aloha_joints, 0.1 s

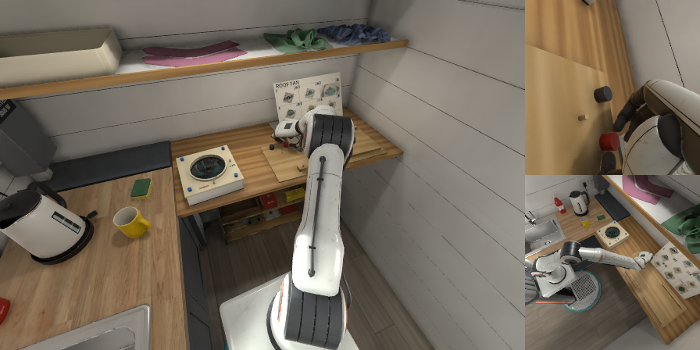R joints 33 50 72 49 41 -135, 788 -350 18, 31 -32 -89, 77 63 4, 20, tips 24 37 155, 24 96 156, 9 62 105, -14 58 94, -30 56 84. Torso joints 558. Camera 16 123 725, 63 -27 -73, -40 -92 0
[0.583, 0.881, 1.255, 0.849, 0.716, -2.359, 0.15, 0.024, 0.037, 0.155, 0.024, 0.096, 0.156, 0.009, 0.062, 0.105, -0.014, 0.058, 0.094, -0.030, 0.056, 0.084, 0.558]

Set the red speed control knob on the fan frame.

[0.583, 0.881, 1.256, 0.849, 0.716, -2.360, 0.10, 0.025, 0.042, 0.155, 0.025, 0.091, 0.156, 0.009, 0.062, 0.106, -0.014, 0.058, 0.093, -0.030, 0.056, 0.085, 0.558]
